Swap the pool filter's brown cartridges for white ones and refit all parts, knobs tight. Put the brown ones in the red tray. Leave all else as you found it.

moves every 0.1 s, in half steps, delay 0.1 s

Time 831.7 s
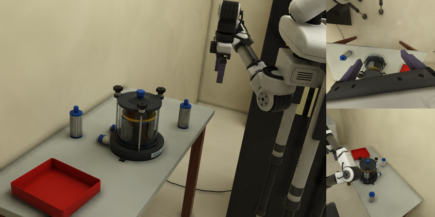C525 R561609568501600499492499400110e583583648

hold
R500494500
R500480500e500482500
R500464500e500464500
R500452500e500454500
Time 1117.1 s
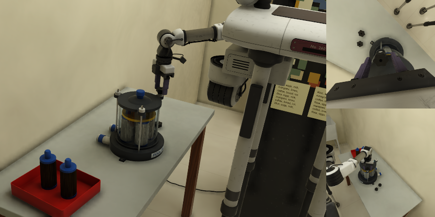C525 R513652623500600500549500413056e602582633

R500474503500494500500
R500462510499478498500
R500460517499458498500
R503472528500432500500
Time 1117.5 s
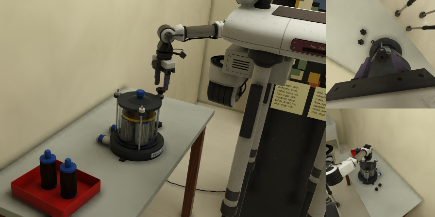C525 R513645625500600500563500422056e602581633

R502488538500412500500
R501498543500400500500e502554520
R503502545502396499500e500556520
R504504546502394499500
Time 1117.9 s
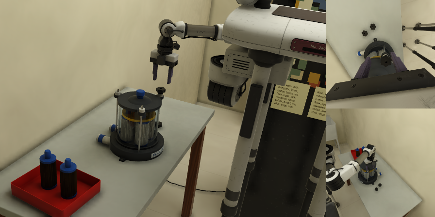C525 R514644633500600500598500479056e604592636

R504510546500392497500
R504532546500392497500
R504556546502392499500
R504578546500392500500
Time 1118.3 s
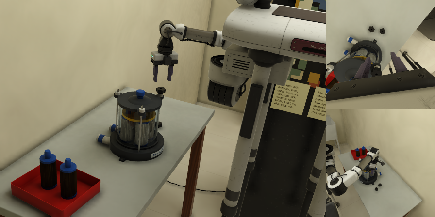C525 R514650643500600500584500554056e603603639

R504590546500394500500
R503596545502398499500
R502596540502406499500
R502596530502426499500
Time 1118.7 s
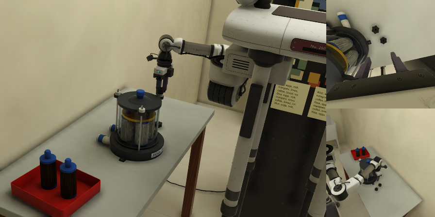C525 R515670652501600500527500596056e604616640

R503596522501450502500
R502596513501474502500e502550496
R502594506500490500500e499554496
R500592500
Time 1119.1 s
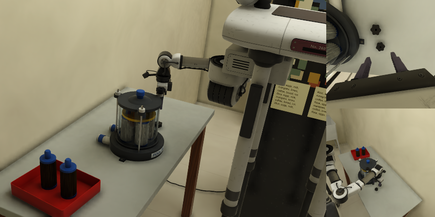C525 R515691655500600500503500600056e604626640

R500586500
R500566500
R500542500
R500518500
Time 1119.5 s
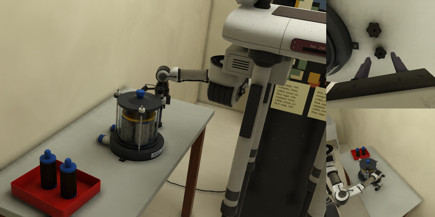C525 R515705655500600500503500600056e603633639

hold
R500500500
hold
R500502500
R498516501
R498530501
